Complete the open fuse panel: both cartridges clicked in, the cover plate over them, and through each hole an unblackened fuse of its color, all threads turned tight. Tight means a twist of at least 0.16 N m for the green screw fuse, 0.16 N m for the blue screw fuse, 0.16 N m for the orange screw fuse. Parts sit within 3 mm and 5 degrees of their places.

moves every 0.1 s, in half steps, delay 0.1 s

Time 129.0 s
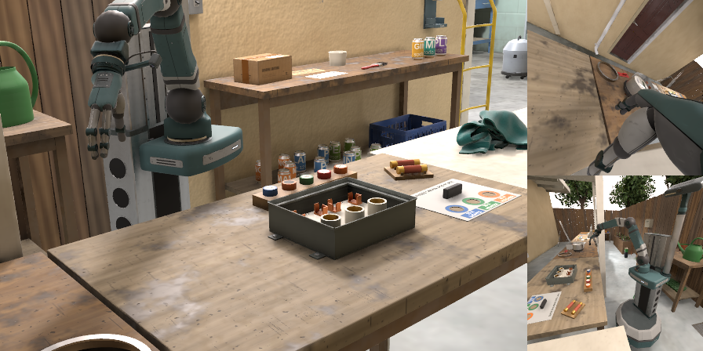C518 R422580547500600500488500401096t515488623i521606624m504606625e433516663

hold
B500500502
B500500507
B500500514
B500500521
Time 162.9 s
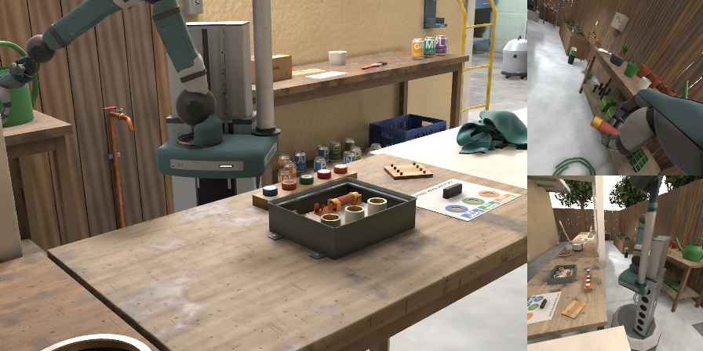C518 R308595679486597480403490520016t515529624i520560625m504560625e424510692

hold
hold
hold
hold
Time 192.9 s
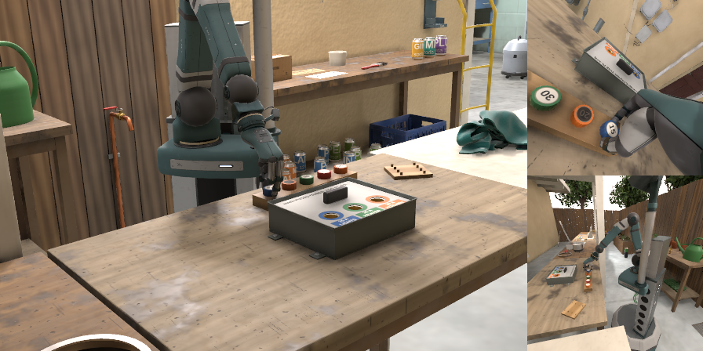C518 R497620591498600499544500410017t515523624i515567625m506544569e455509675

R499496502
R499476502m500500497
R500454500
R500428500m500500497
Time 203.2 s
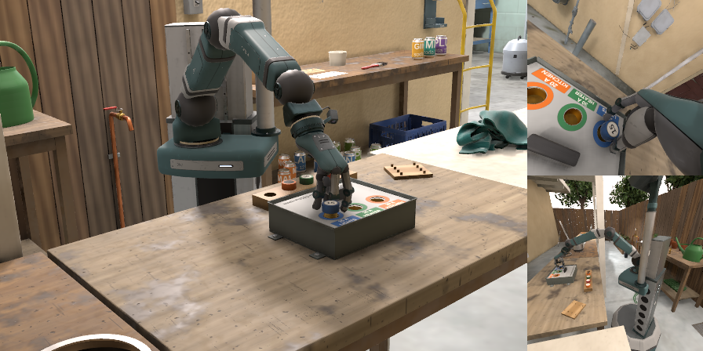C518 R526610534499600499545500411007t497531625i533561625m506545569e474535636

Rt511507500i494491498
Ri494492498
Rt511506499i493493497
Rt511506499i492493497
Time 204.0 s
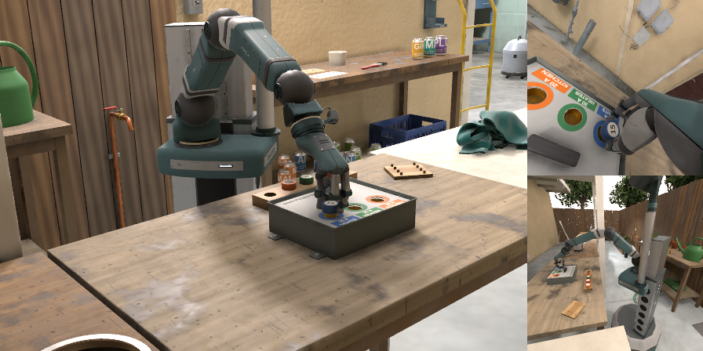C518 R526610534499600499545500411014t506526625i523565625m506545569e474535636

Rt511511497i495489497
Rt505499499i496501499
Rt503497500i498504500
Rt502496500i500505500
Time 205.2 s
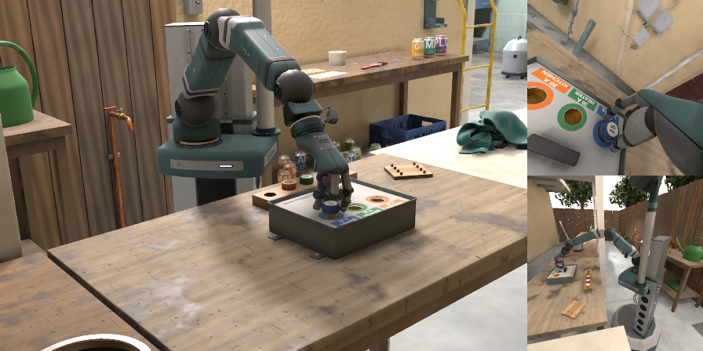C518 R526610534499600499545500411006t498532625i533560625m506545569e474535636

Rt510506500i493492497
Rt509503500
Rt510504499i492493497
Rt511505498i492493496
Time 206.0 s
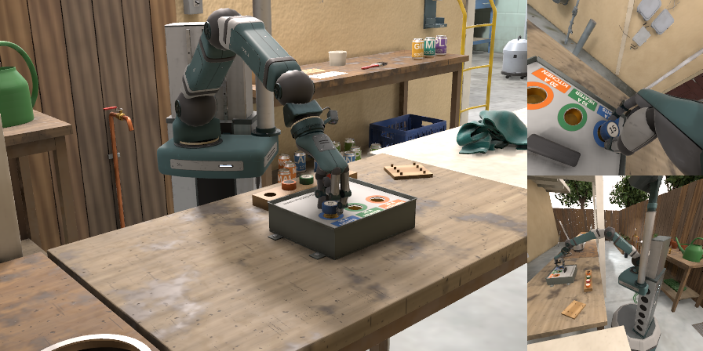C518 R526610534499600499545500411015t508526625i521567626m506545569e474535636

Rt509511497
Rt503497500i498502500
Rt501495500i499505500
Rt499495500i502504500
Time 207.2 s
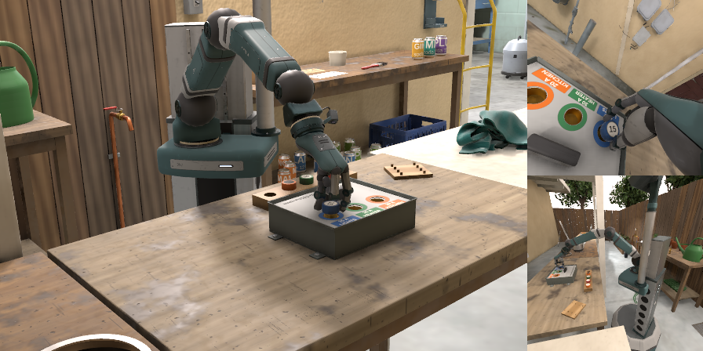C518 R526610534499600499545500411006t498532625i532560625m506545569e474535636

Rt510506500i494492498
Rt511505500i493493497
Rt512506498i492493496
R497500500t513507498i492493496
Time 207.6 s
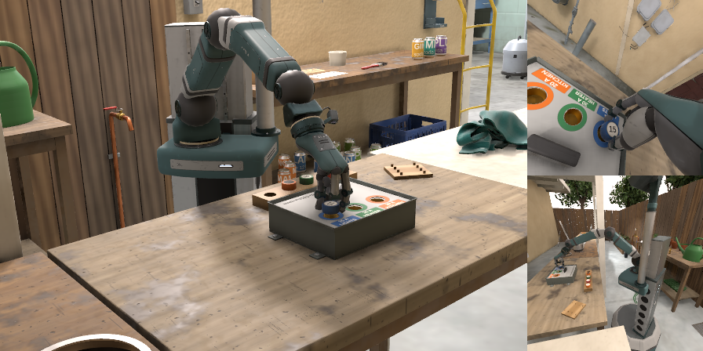C518 R526610534499600499545500411009t501529625i529562626m506545569e474535636

R497500500t513508497i492492496
Rt513509498i492491497
Rt512510497i493490497
Rt510511497
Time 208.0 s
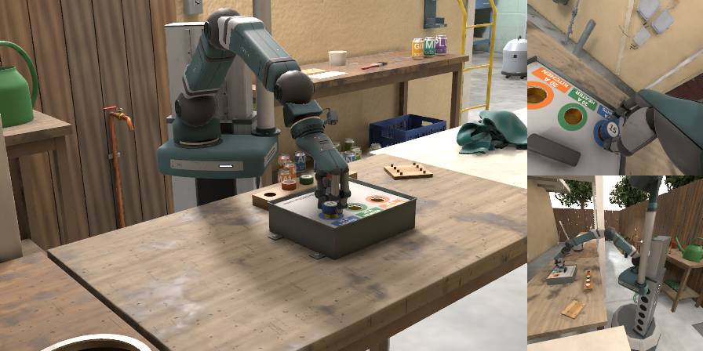C518 R526611534499600499545500411016t510525625i520567625m506545569e474535636

Rt504498500i497501500
Rt502496500i499504500
Rt500495500i500504500
Rt495497500i505502500
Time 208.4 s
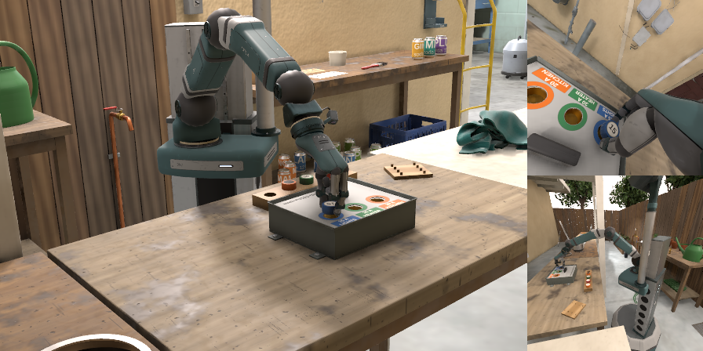C518 R526610534499600499545500411021t515522625i515570625m506545569e474535636

Rt488501500i512499500
Rt483506500i517494500
Rt484509500i514492500
Rt493510499i506491499
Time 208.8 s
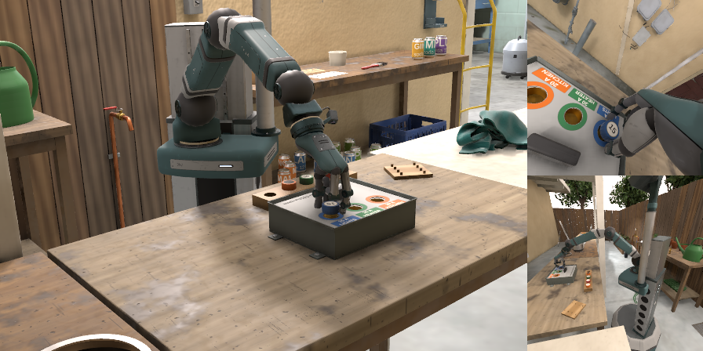C518 R526610534499600499545500411019t501522625i530568626m506545569e474535636

Rt503512499i498489498
Rt509513499i493488497
Rt510507501
Rt510505500
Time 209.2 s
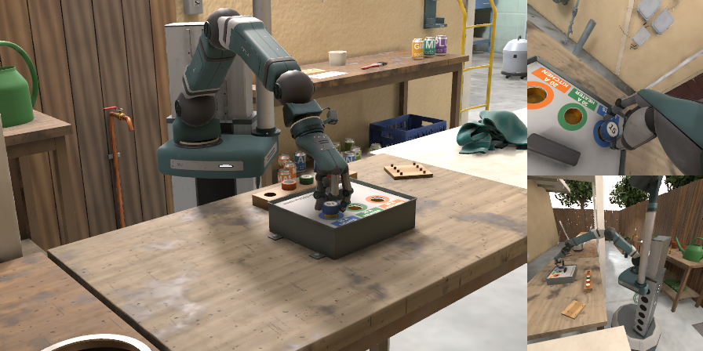C518 R526610534499600499545500411005t499532624i532561625m506545569e474535636

Ri493492497
Rt511505499i492492497
Rt512506499i491492497
Rt513507498i491492496
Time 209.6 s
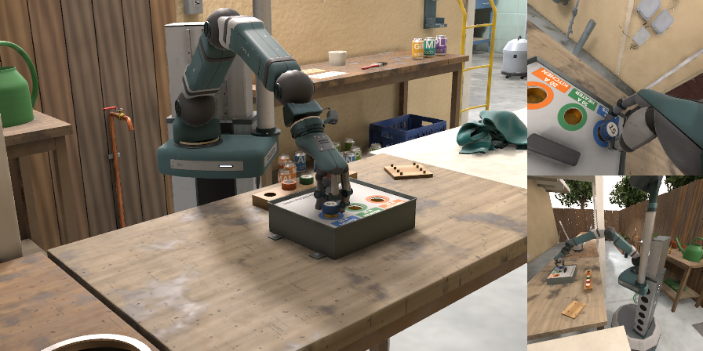C518 R526610534499600499545500411010t502529624i528563626m506545569e474535636

Rt513508497i492491496
Rt512509497i493490496
Rt511510497i495489497
Rt505498500i496500500
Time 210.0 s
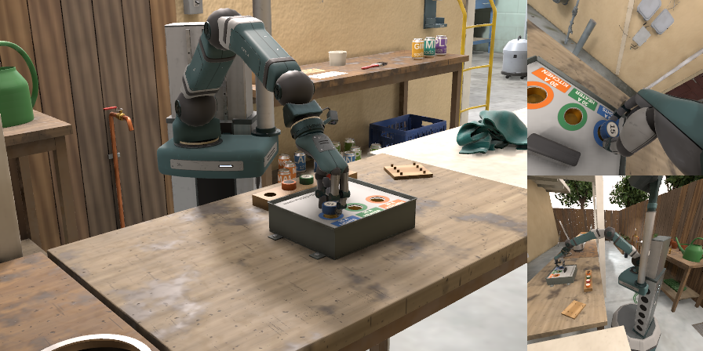C518 R526611534499600499545500411016t512525624i518567625m506545569e474535636

Rt502496500i498503500
Rt500495500i499504500
R500500500t498496500i503503500
Rt490499500i509500500
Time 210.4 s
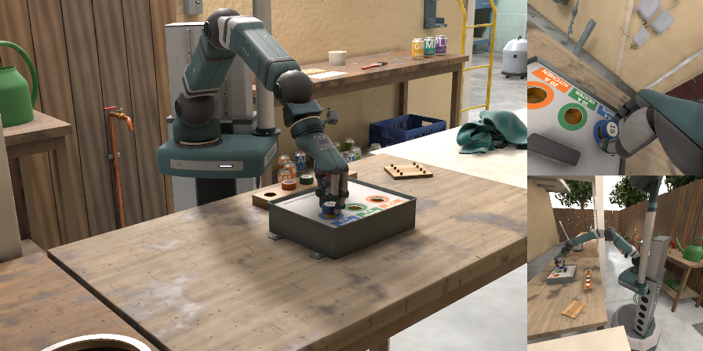C518 R526610534499600499545500411022t515521624i515571625m506545569e474535636

Rt484504500i515495500
Rt483509500i516492500
Rt490510500i510491500
Rt499511500i502490499
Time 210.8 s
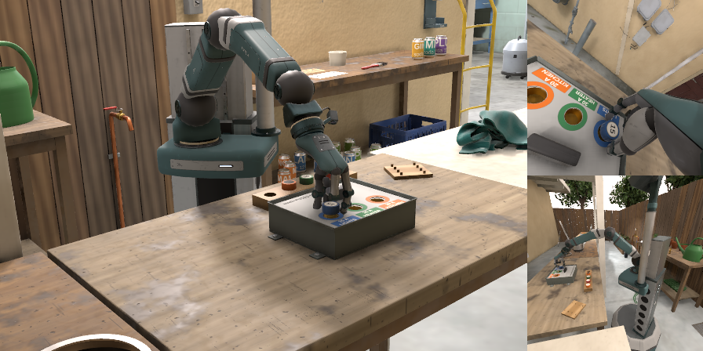C518 R526611534499600499545500411016t498524625i532566626m506545569e474535636

Rt507512499i495488497
Rt509512499i492488496
Rt510506500i493492497
Rt510505500
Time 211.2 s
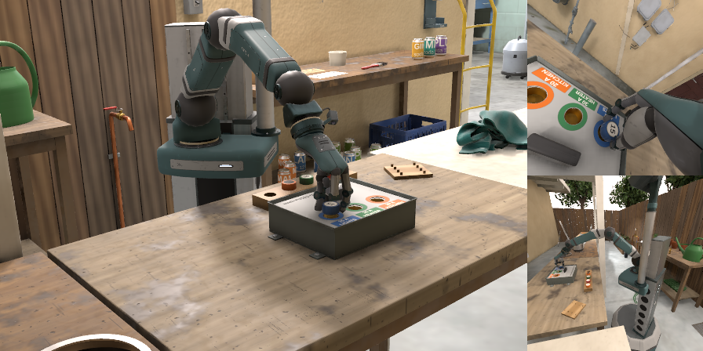C518 R526611534499600499545500411005t498532624i532560625m506545569e474535636

Rt511505499i493493497
Rt512506499i493493497
Rt513507498i492493496
Rt513508498i492492497
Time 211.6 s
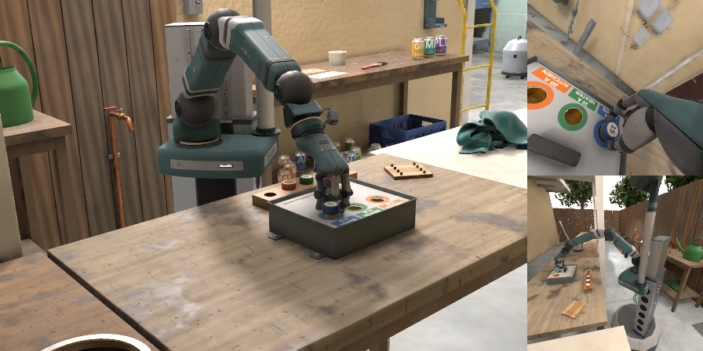C518 R526611534499600499545500411011t503528624i527563625m506545569e474535636

Rt513509498i492491497
Rt512510497i494490497
Ri496489497
Rt504498500i497502500
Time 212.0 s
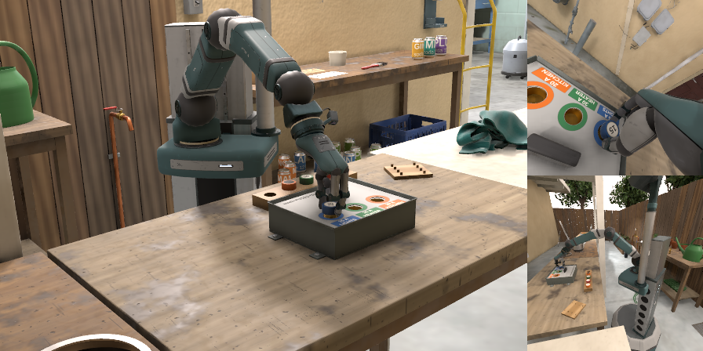C518 R526611534499600499545500411017t512524625i517567625m506545569e474535636

Rt502495500i499505500
Rt500495500
Rt493498500i506502500
Rt486502500i513498500
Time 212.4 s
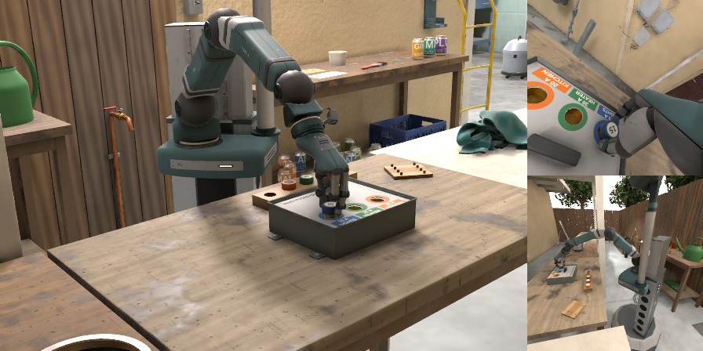C518 R526611534499600499545500411023t515520625i516571625m506545569e474535636

Rt483507500i517493500
Rt487510500i513491500
Rt495510500i505491499
Rt504512500i497489498
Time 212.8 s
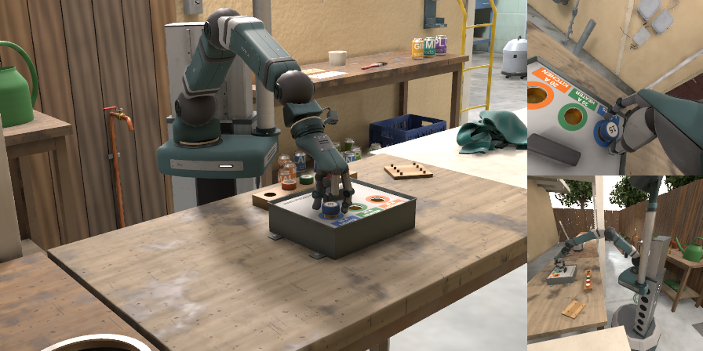C518 R526611534499600499545500411014t496526625i534564626m506545569e474535636

Rt509513499i493488497
Rt510507500
Rt510506499i493492497
Rt511506499
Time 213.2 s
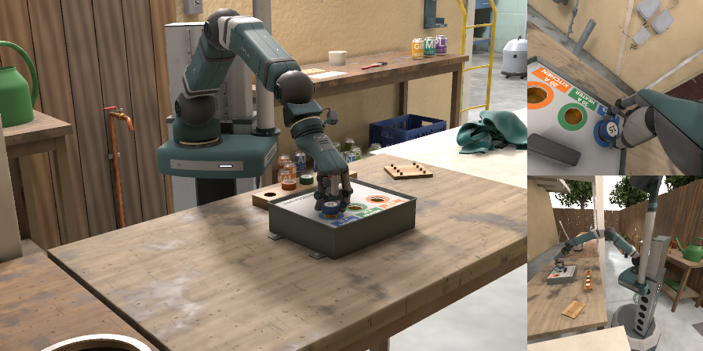C518 R526611534499600499545500411006t499531625i532560625m506545569e474535636

Rt511506499i492493497
R497500500t513507499i492493497
Rt513507498i491493497
Rt514509497i492491496
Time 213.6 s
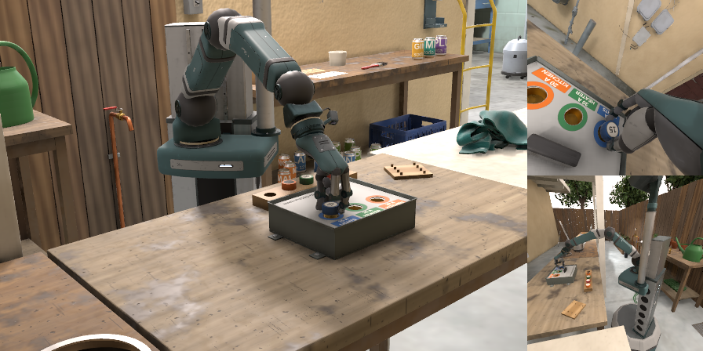C518 R526611534499600499545500411013t504527625i526565626m506545569e474535636

Rt512510497i493490496
Rt510511497i495489497
Rt504499500i496501500
Rt502496500i499503500
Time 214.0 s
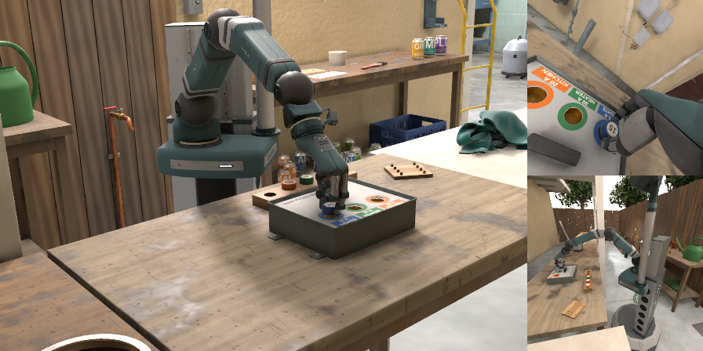C518 R526611534499600499545500411017t514524625i516568625m506545569e474535636

Rt501495500i500504500
Rt496496500i504503500
Rt489500500i511499500
R500500500t483505500i516495500
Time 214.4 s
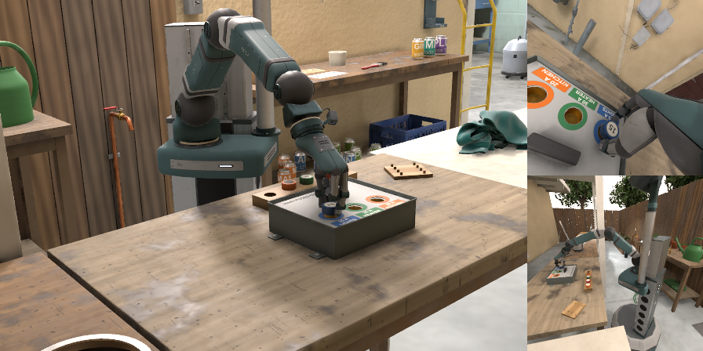C518 R526611534499600499545500411024t513519625i517572625m506545569e474535636

Rt484509500i515492500
Rt491510500i508491500
Rt501511500i500490499
Rt508513499i493488497
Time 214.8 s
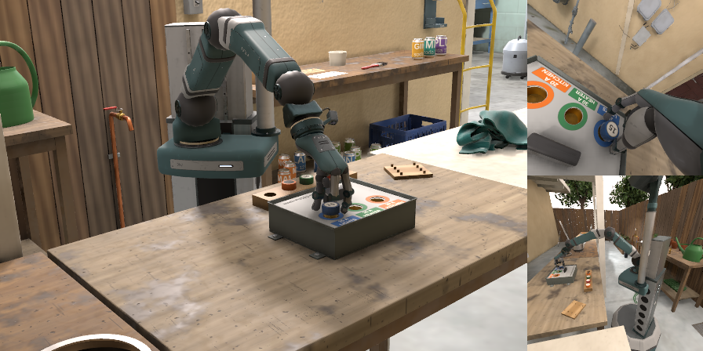C518 R526611534499600499545500411011t496528625i534563626m506545569e474535636

Rt510512499i493488497
Rt510506500i494491497
Rt511505500i494492497
Rt512505499i493493496
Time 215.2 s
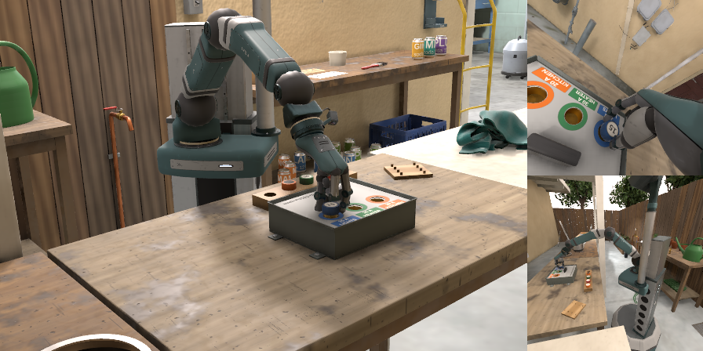C518 R526611534499600499545500411006t499531625i531560625m506545569e474535636

Rt512506498i491493496
Rt513507498i491493497
Rt513508498i491492497
Rt513509498i493490497
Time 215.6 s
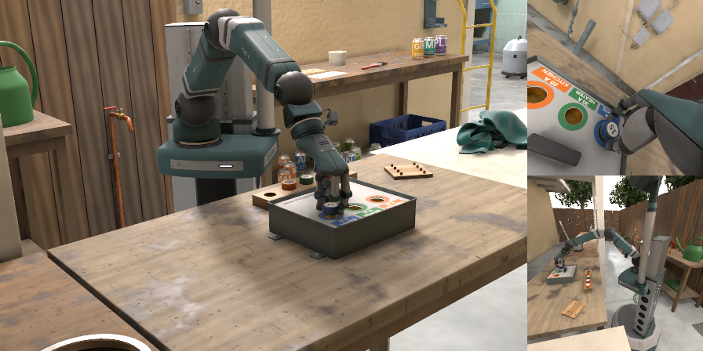C518 R526611534499600499545500411014t505526624i524565625m506545569e474535636

Rt512511497i495489497
Ri497489497
Rt503497500i497502500
Rt501495500i499505500
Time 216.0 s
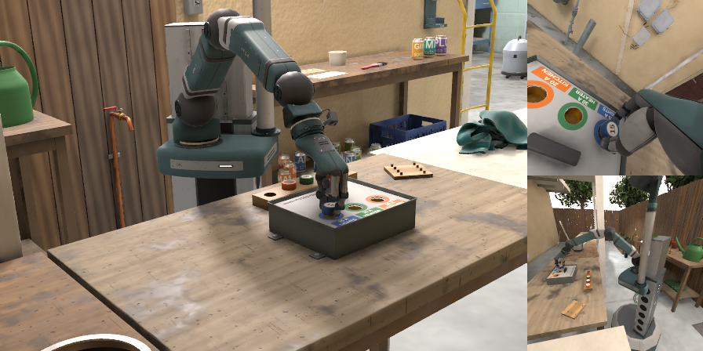C518 R526611534499600499545500411017t514524625i516567625m506545569e474535636

Rt499495500i502504500
Rt492498500i508501500
Rt485503500i514497500
Rt482508500i516492500
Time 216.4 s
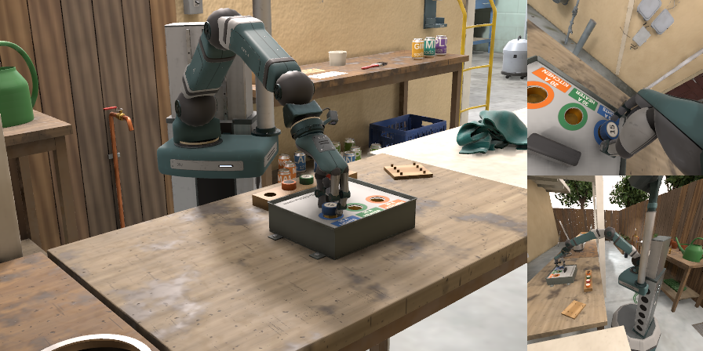C518 R526611534499600499545500411023t510519625i520571626m506545569e474535636

Rt488510499i511492499
Rt497511500i503491499
Rt506512500i496489498
Rt510512499i493488497
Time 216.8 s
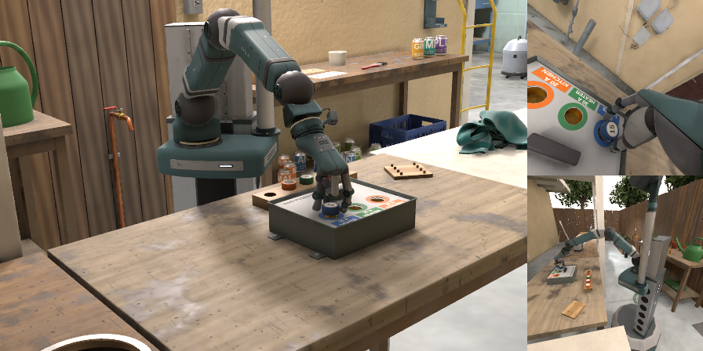C518 R526611534499600499545500411008t496530625i533562625m506545569e474535636

Rt511507500i494491498
Ri494492497
Rt511505499i493492497
Rt512506499i492492497
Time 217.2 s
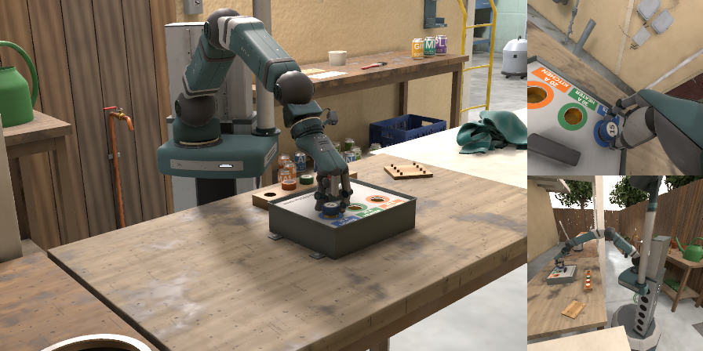C518 R526611534499600499545500411007t500531625i531561625m506545569e474535636

Rt513506498i491493497
Rt514507498i492492497
R497500500t513508497i492491496
Rt512510497i494490496
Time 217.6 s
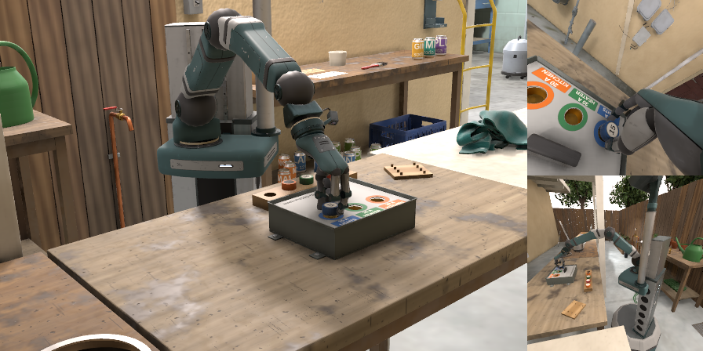C518 R526611534499600499545500411015t507526625i522566626m506545569e474535636

Rt510511497i495489496
Rt504498500i497501500
Rt502496500i499504500
Rt500495500i501504500
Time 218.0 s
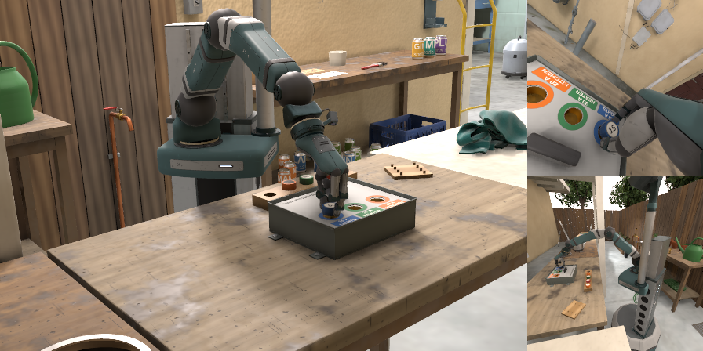C518 R526611534499600499545500411019t514523624i515568625m506545569e474535636

Rt495497500i505502500
Rt488501500i512499500
Rt483506500i517494500
Rt484509500i514492500
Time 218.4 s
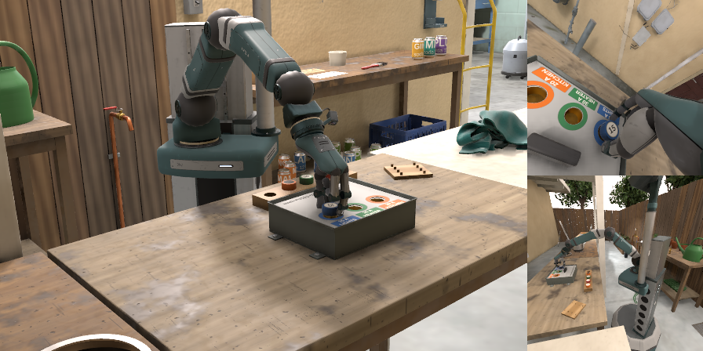C518 R526611534499600499545500411021t504521625i527570625m506545569e474535636

Rt493510500i506491500
Rt503512500i498489499
Rt509513499i493487497
Rt511508500
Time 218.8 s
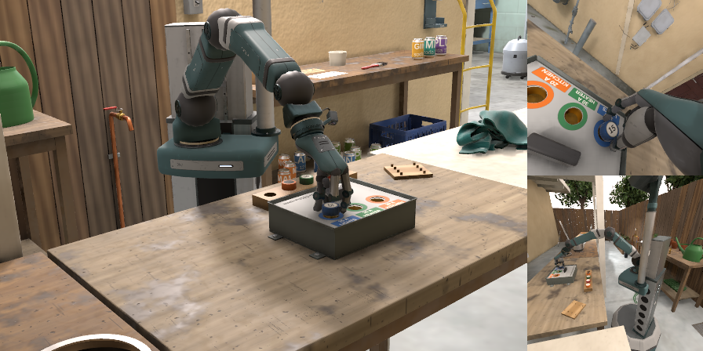C518 R526611534499600499545500411006t498531625i533560625m506545569e474535636

Rt510506500i494492497
Rt510505500i493492497
Rt511506499i492493497
Rt512506498i492493496
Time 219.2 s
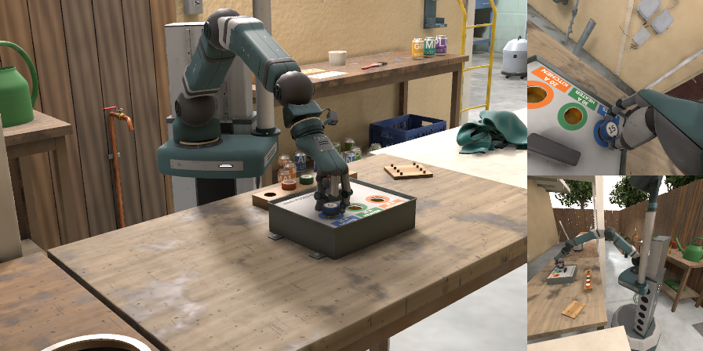C518 R526611534499600499545500411008t501530625i530562626m506545569e474535636

Rt513507498i492492496
Rt513508497i492491496
Rt512509498i492490497
Rt511511497
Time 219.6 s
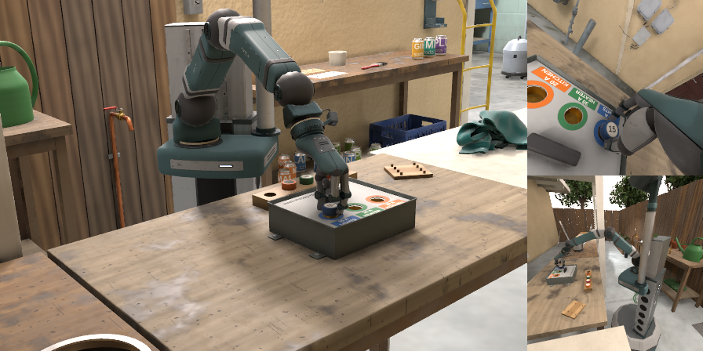C518 R526611534499600499545500411016t510525624i520567625m506545569e474535636

R499498502t505499500i495501500
Rt503497500i498503500
Rt501495500i499504500
Rt498496500i503503500
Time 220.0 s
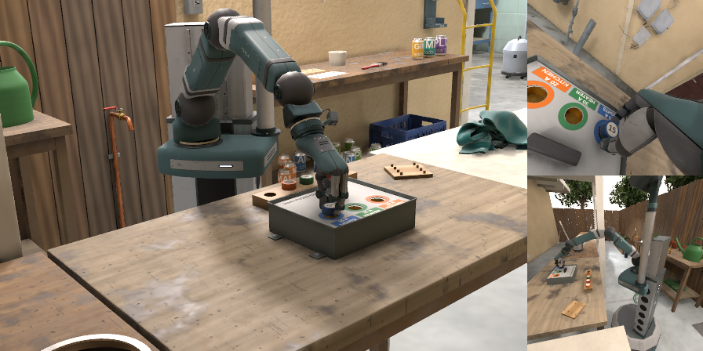C518 R526611534499600499545500411020t514522625i515570626m506545569e474535636

Rt491499500i510500500
Rt484504500i515496500
Rt483509500i516492500
Rt489510499i509491499
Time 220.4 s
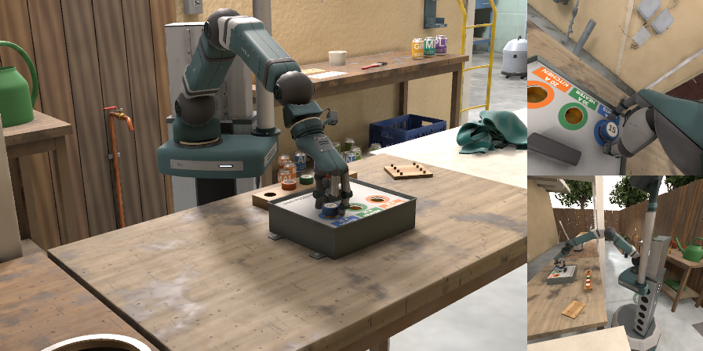C518 R526611534499600499545500411021t503521625i527569626m506545569e474535636

Rt499511500i501490499
Rt507512499i494488497
Rt510512499i493488497
Rt510506500i494491498
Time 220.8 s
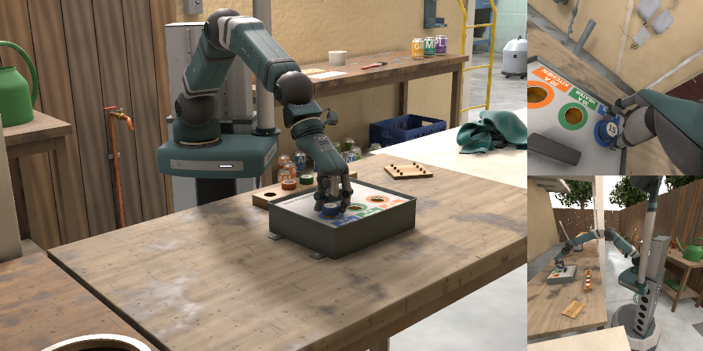C518 R526611534499600499545500411005t498532624i532560625m506545569e474535636

Rt510505500i494492497
Rt511505500i493492497
Rt512506498i492493496
Rt513506498i491493496
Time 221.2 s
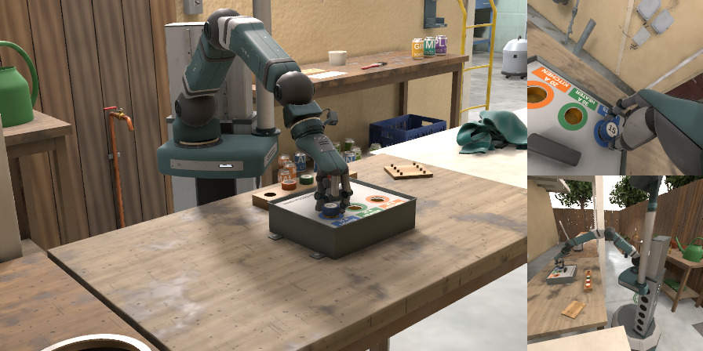C518 R526611534499600499545500411009t501530625i529562625m506545569e474535636

Rt514507498i492492497
Rt513509498i492491497
Rt512510497i494489497
Rt510511497
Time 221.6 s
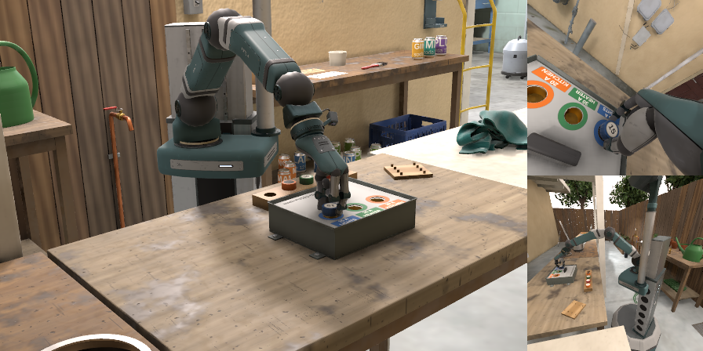C518 R526611534499600499545500411016t510525625i519567625m506545569e474535636

Rt504498500i497501500
Rt502495500i499504500
Rt500495500i500504500
R500500500t494497500i506502500
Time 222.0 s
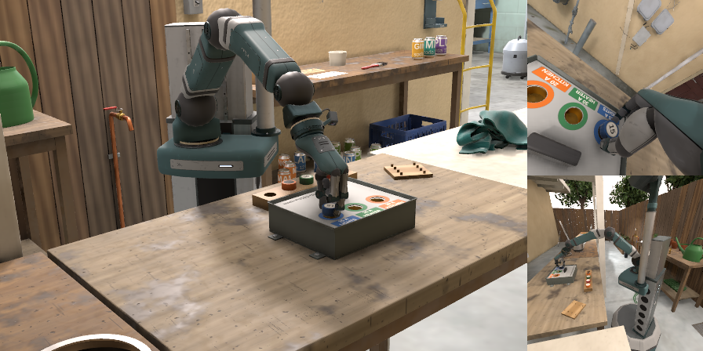C518 R526611534499600499545500411021t514521625i515570625m506545569e474535636

Rt487502500i514498500
Rt483507500i517493500
Rt487510500i513491500
Rt495510500i505491499
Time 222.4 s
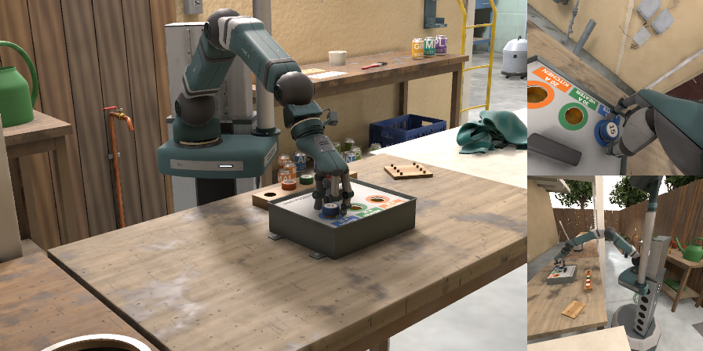C518 R526611534499600499545500411018t500523625i531567626m506545569e474535636

Rt504512500i497489498
Rt509513499i493488497
Rt510507500
Rt510506499i494492497
